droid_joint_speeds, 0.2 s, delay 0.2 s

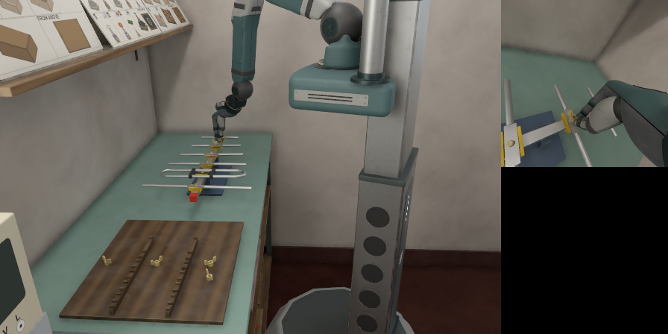R joints 18 62 111 -31 16, 560 -141 111, 9 14 -99, 86 -52 0, 0, tips 16 38 124, 17 51 125, 7 45 65. Torso joints 792. Base. Camera -258 1147 623, 43 -82 -39, -89 -46 -3

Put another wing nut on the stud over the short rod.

[-0.01, 0.02, -0.02, 0.00, 0.01, 1.00, 0.000, 0.000, 0.000, 0.000, 0.000, 0.000, 0.000, 0.000, 0.000, 0.000, 0.000, 0.000, 0.00]
